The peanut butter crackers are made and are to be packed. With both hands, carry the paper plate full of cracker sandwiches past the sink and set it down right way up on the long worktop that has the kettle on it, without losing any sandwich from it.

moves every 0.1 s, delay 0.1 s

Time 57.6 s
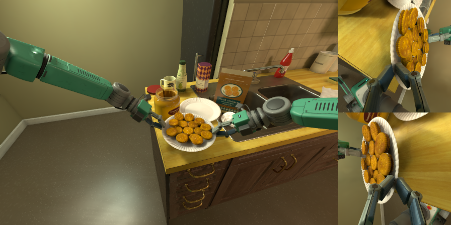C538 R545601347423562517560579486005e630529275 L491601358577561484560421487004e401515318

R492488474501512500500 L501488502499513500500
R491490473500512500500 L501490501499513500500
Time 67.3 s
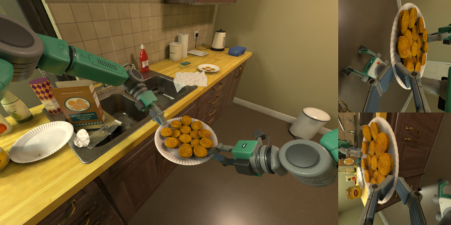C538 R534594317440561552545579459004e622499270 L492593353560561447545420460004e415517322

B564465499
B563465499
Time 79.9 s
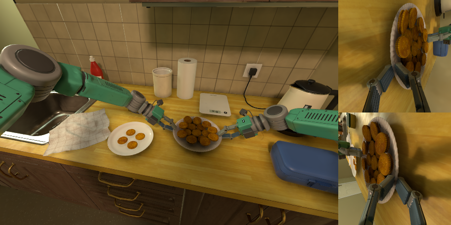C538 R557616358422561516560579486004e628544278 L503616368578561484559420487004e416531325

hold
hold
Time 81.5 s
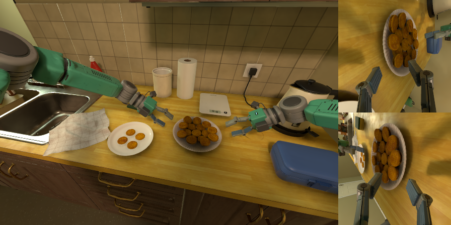C538 R565602355422561516559580486058e634535272 L495602368578561485559420487062e408520321

R495462467500500500520e516476476 L492462468
R493468463e515480476 L491468463
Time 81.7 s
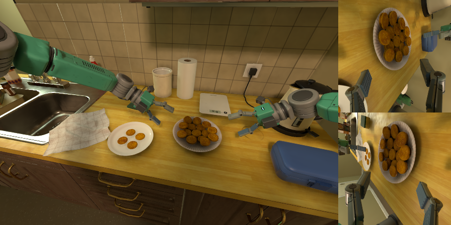C538 R564593350422561516559580487095e638529267 L493593363578561485559420487099e404512318

R493477467e512487480 L493477468
R495486475 L495486476
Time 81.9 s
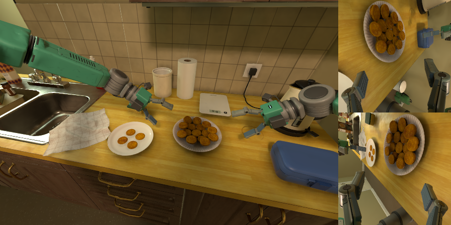C538 R563586342422561516559579486100e642524262 L491586356578561485559421487099e399505314

R498494487 L497494487
R499497496
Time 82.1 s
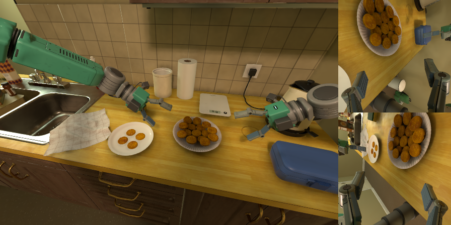C538 R562584337422561516559579486100e644522258 L491584351578561485559421487099e396502312

hold
hold
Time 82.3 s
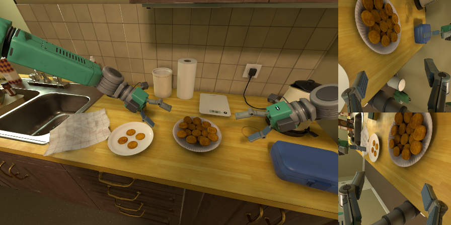C538 R562583336422561516559579486100e644522257 L490583350578561485559421487099e395501311

hold
hold
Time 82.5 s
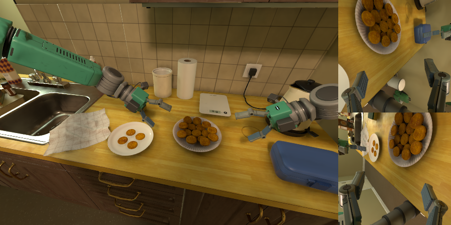C538 R562583336422561516559579486100e644522257 L490583350578561485559421487099e396501311

hold
hold
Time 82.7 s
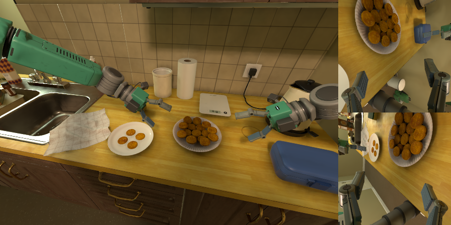C538 R562583336422561516559579486100e644522257 L490583350578561484559421487099e396501311

hold
hold
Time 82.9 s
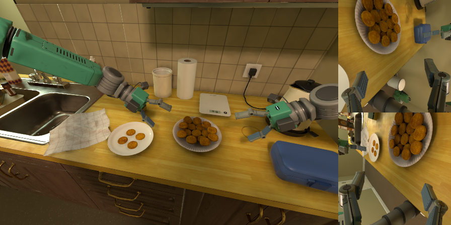C538 R562583336422561516559579486100e644522257 L490583350578561484559421487099e396501311

hold
hold
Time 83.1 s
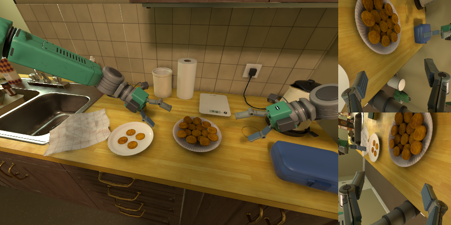C538 R562583336422561516559579486100e644522257 L490583350578561484559421487099e396501311

done
